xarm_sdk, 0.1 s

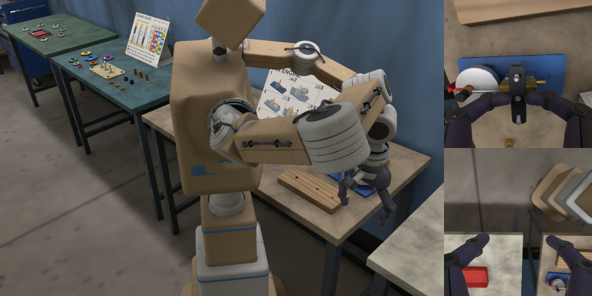R 305 -360 1156, 0 0 -100, -57 82 0, 80, tips 0 -49 146, 0 48 147. L 468 114 933, 1 -2 -100, -52 85 -2, 14, tips 0 16 129, 0 -15 130. Base. Camera -28 -1006 1794, 3 83 -55, 99 -7 -7
right.set_servo_cartesian([305.2, -360.4, 1156.5, 179.8, -0.1, -145.0])
right.set_gripper_position(540)
right.move_thumb(0.0, -48.7, 145.9)
right.move_index(0.0, 48.0, 146.6)
left.set_servo_cartesian([467.7, 113.6, 932.9, -178.6, 0.0, -148.7])
left.set_gripper_position(96)
left.move_thumb(0.0, 15.9, 129.3)
left.move_index(0.0, -14.9, 130.0)
base.move(0.0, 0.0, 0.0)

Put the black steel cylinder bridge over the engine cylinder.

right.set_servo_cartesian([305.1, -360.5, 1156.5, 179.8, -0.1, -145.0])
right.set_gripper_position(545)
right.move_thumb(0.0, -48.8, 145.9)
right.move_index(0.0, 48.4, 146.6)
left.set_servo_cartesian([467.7, 114.4, 933.5, -178.7, 0.0, -148.7])
left.set_gripper_position(0)
left.move_thumb(0.0, 14.9, 128.3)
left.move_index(0.0, -12.4, 128.5)
